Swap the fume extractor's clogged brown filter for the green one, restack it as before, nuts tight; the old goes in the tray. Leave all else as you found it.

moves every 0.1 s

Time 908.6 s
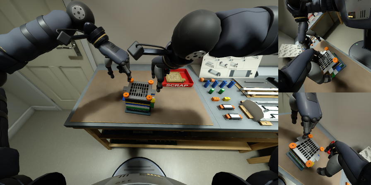C547 R521564323500600500486500599044t515506624i515588625m506543574r490540566l479540559e605517293 L482565330500600500404500529044t514493625i514412625m507456575r490460566l478461559e396539301 E500548

R511495507500484500500 L493494511500482500500
R510494507500483500500 L494494510500482500500
R510495506500483500500e518512489 L494495510500481500500
R509495505500484500500 L495496509500482500500
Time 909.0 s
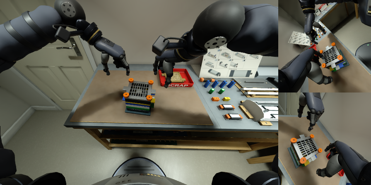C547 R525562326500600500461500592047t515504624i515589625m506543574r490540566l479540559e614523288 L479562335500600500400500500047t515496624i514410625m507456575r490460566l478461559e392537297 E500548

R508496504500484500500 L495495507501482500500
R507497504500483500500 L495496506500482500500
R506497504500483500500 L496497506500482500500
R505497503500483500500 L497497506500482500500e495490491
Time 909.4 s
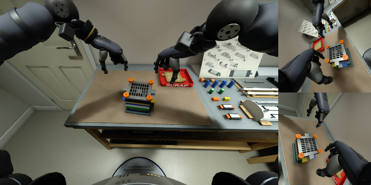C547 R529561328500600500440500580047t515504624i515589625m506543574r490540566l479540559e619528286 L477561338500600500404500473047t515496624i514410625m507456575r490460566l478461559e389534294 E500548

R504497503500484500500 L498497504500482500500
R503498502500485500500 L498498503501482500500
R502499501500490500500 L499499501501489500500
R501500500500496500500 L499499500500496500500
